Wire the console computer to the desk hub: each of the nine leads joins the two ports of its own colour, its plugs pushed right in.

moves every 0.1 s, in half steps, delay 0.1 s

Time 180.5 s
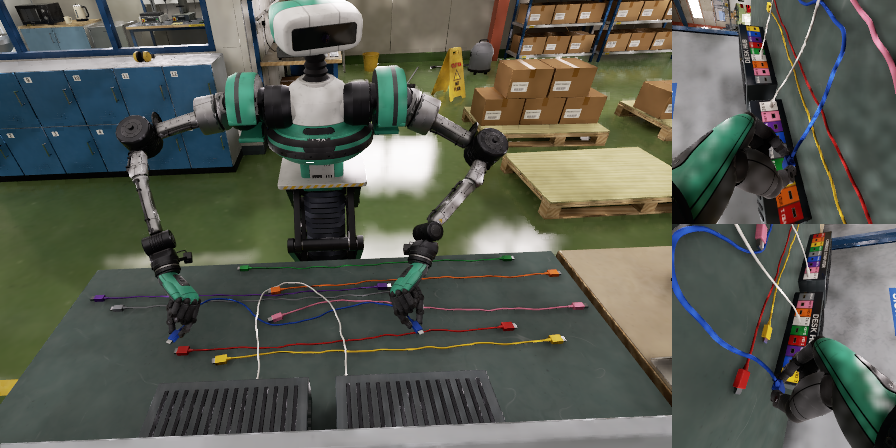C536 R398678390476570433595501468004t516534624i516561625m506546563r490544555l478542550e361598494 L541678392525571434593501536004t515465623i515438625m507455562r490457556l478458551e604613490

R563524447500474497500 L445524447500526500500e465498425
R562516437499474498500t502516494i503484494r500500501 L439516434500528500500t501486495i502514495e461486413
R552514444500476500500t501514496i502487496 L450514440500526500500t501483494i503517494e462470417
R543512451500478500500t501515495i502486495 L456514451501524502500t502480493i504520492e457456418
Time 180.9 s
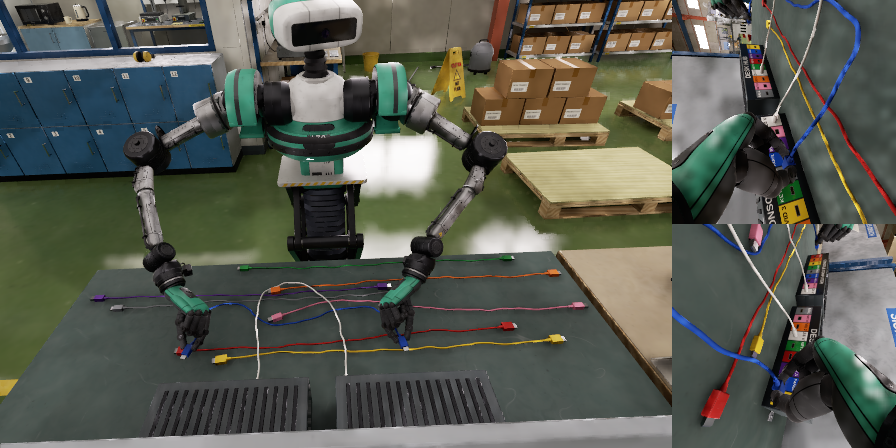C536 R408681380488571430598500482004t516534624i516560625m506546563r490544555l478542550e366608487 L531681382514571431598500521004t515465623i515438625m507455562r490457556l478458551e598612477

R532512457498482501500t502514495 L461516462500520503500t502477491i504524490e451438413
R517512465498486501500t502512496i502487496 L480514467498514501500t503475489i504526488e442418413
R507518471500488500500 L500516472502512499500t504477491i499525489e437420425
R502514475499490498500t501512496 L508510472502510499500t509475489i496526487e445444447
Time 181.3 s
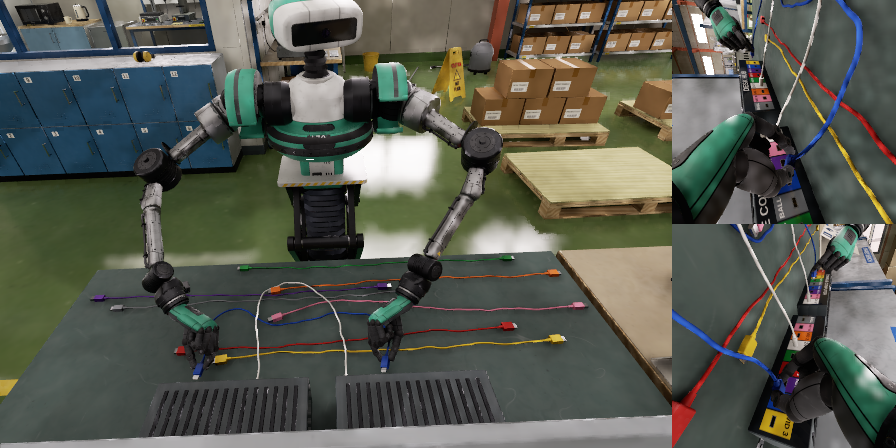C536 R416684370497571429600501496004t516534624i516561625m506546563r490544556l478542551e374616478 L522685373503571429600502506000t511462622i525441625m507455562r490457556l478458551e587600459

L504506489t512475489e468472474
R502502499 L503504500502502499500t513479492i500521491
Lt511486495i500513495
Lt507488496i500510496
